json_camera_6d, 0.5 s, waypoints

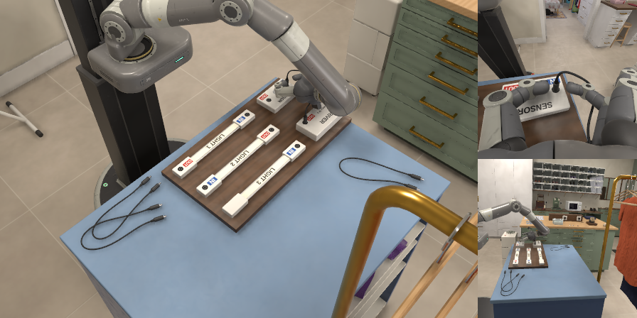R 161 -257 1573, -47 -32 82, 84 -43 32, 28, tips 0 -26 158, 30 116 164, 0 25 160, -30 123 158. Base. Camera 1988, -3 -63 -77
{"arm": {"position": [0.161, -0.257, 1.573], "rotation": [-0.250, -0.842, -0.478, 0.844, -0.431, 0.318], "gripper": 0.028, "thumb": [0.000, -0.026, 0.158], "index": [0.030, 0.116, 0.164], "middle": [0.000, 0.025, 0.160], "ring": [-0.030, 0.123, 0.158]}, "base": [0.000, 0.000, 0.000]}

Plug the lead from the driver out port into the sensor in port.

{"arm": {"position": [0.153, -0.263, 1.577], "rotation": [-0.249, -0.842, -0.478, 0.844, -0.431, 0.318], "gripper": 0.029, "thumb": [0.000, -0.026, 0.158], "index": [0.030, 0.124, 0.157], "middle": [0.000, 0.026, 0.161], "ring": [-0.030, 0.124, 0.157]}, "base": [0.000, 0.000, 0.000]}
